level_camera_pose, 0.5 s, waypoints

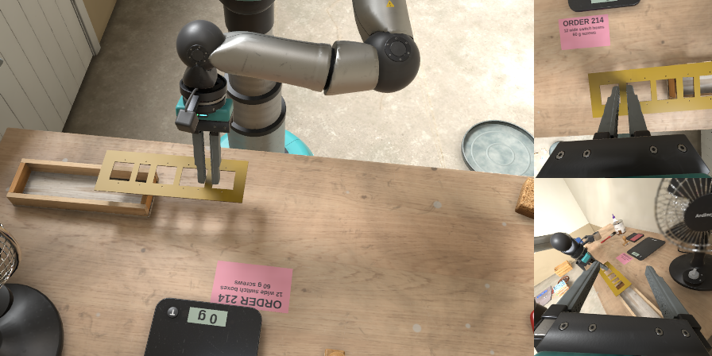R -424 560 506, 80 28 -53, -60 43 -68, 80. L -110 748 469, -4 93 -36, -99 1 11, 12. Camera 834, -2 85 53, 100 2 0
R394640376580528447440543432080 L472687367496593464401501511012

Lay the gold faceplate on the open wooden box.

L441689369496593463401500512000
